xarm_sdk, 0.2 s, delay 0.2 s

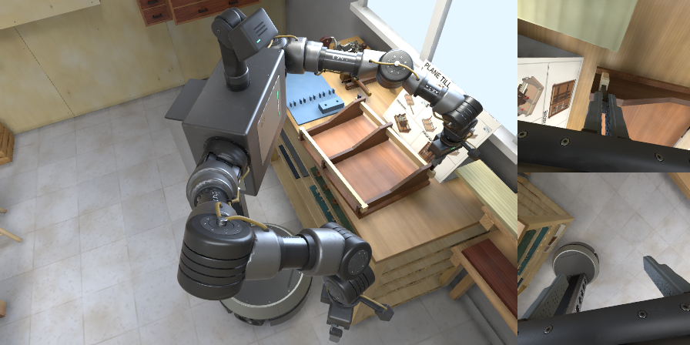R 419 -438 340, 0 0 -100, 0 -100 0, 110. L 669 236 159, -5 5 -100, -73 -68 0, 7. Base. Camera 393 -713 1216, -25 56 -79, 95 30 -9
right.set_servo_cartesian([419.2, -437.8, 340.5, -180.0, 0.0, 0.0])
right.set_gripper_position(850)
left.set_servo_cartesian([668.6, 235.7, 158.7, -179.8, 4.0, -47.0])
left.set_gripper_position(52)
base.move(0.0, 0.0, 0.0)

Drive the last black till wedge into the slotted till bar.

right.set_servo_cartesian([419.1, -437.6, 340.6, -180.0, 0.0, 0.0])
left.set_servo_cartesian([668.5, 236.1, 149.0, -179.8, 4.0, -46.9])
left.set_gripper_position(0)
